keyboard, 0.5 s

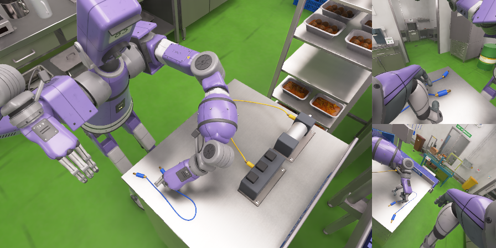R -283 535 292, 0 100 0, 79 0 -62, 96, tips 15 -12 123, 21 106 124, 4 106 125, -13 107 122. L -82 772 352, -29 88 37, 79 0 62, 26, tips 16 -19 106, 16 -75 108, 6 -43 74, -10 -40 66. Base. Camera 1847, -3 81 58, 100 3 0

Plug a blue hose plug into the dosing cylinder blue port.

L> a8 f7 w5 x7 thumb 1 -5 0 index 1 5 0
